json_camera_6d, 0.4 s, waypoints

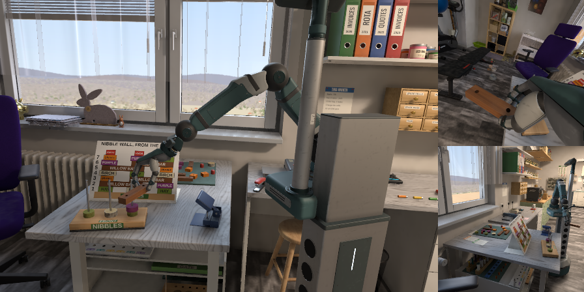R -257 135 943, -16 97 -16, -95 -11 29, 25, tips 16 25 124, 24 66 125, 7 65 125. Base. Camera 1341, 4 -97 -23
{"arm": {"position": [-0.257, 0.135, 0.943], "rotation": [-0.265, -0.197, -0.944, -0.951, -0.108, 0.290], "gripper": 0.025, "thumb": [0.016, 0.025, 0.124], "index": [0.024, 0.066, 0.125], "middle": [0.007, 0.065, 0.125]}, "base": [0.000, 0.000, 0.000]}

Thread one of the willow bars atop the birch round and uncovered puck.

{"arm": {"position": [-0.257, 0.135, 0.942], "rotation": [-0.263, -0.198, -0.944, -0.952, -0.107, 0.288], "gripper": 0.010, "thumb": [0.018, 0.043, 0.119], "index": [0.023, 0.056, 0.123], "middle": [0.006, 0.057, 0.122]}, "base": [-0.059, 0.006, -0.213]}
